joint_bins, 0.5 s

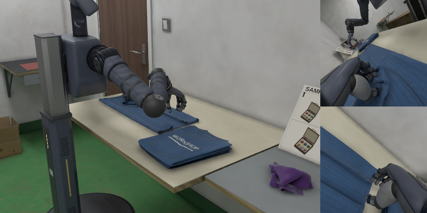R joints 9 66 -23 140 35 -79 55, 405 -268 892, -1 -1 -100, 100 0 -1, 33, tips 15 23 124, 21 70 125, 4 71 125, -13 71 122, -28 73 109. L joints 60 64 -87 94 140 -63 -103, 401 215 832, -9 -37 -93, 24 89 -38, 26, tips 15 -26 124, 21 -67 125, 4 -67 125, -13 -67 122, -28 -70 110. Torso joints 678. Base. Camera -634 -1620 1489, 55 77 -32, 81 -58 -2

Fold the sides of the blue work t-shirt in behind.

128 128 128 128 128 128 128 87 128 128 128 128 128 128 128 128 128 128 128 128 128 128 128 127 128 128 130 127 130 129 47 128 124 128 128 132 128 128 131 128 128 133 128 129 133 128 128 128 128 128
